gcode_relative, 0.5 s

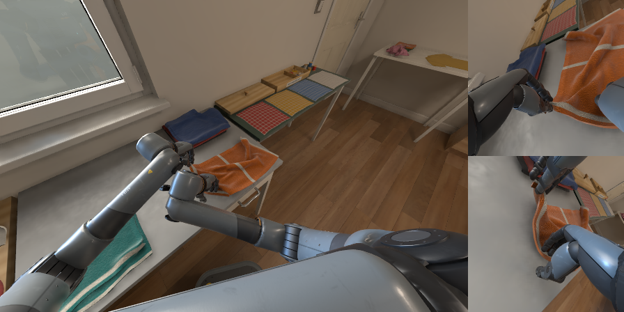R 433 33 783, -17 -3 -98, 89 -42 -14, 34, tips 17 21 123, 26 72 125, 6 72 124, -15 72 121. L 565 86 841, 0 0 -100, -89 45 0, 0, tips 15 -38 125, 24 -55 126, 6 -55 125, -13 -48 121. Base. Head -12 50. Camera 125 -16 1372, 63 -13 -77, -21 -98 0

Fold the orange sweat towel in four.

T1 G91 G1 X-7.1 Y-0.9 Z25.1 A-1.1 B-8.9 C6.9 S34.5
T2 G91 G1 X0.0 Y0.0 Z0.0 A0.0 B0.0 C0.0 S0.0
